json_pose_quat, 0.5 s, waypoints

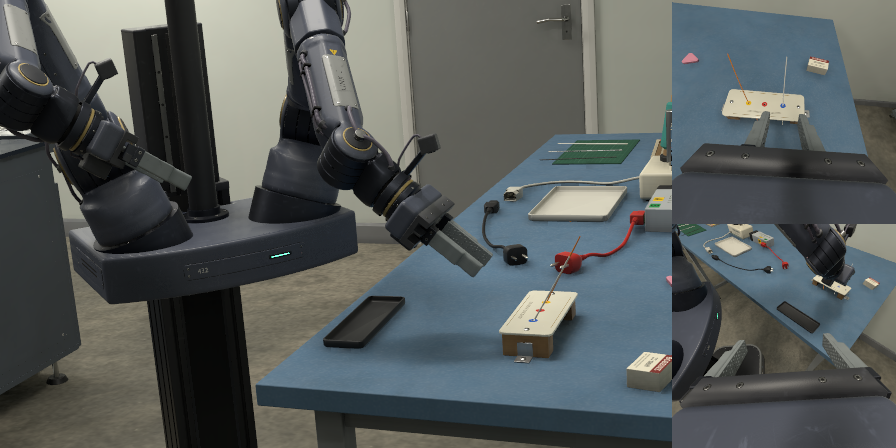R 429 -189 1099, 6 80 -59, 100 -3 6, 110. L 669 145 964, 58 52 -63, 67 -75 0, 40. Camera 1897 -607 1373, -89 40 -23, 43 90 -9
{"right": {"position": [0.429, -0.189, 1.099], "rotation": [0.294, -0.629, -0.632, -0.343], "gripper": 0.110}, "left": {"position": [0.669, 0.145, 0.964], "rotation": [0.154, -0.844, -0.321, -0.400], "gripper": 0.040}}

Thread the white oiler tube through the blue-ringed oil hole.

{"right": {"position": [0.430, -0.189, 1.099], "rotation": [0.293, -0.630, -0.633, -0.343]}, "left": {"position": [0.642, 0.122, 1.001], "rotation": [0.123, -0.878, -0.333, -0.321]}}
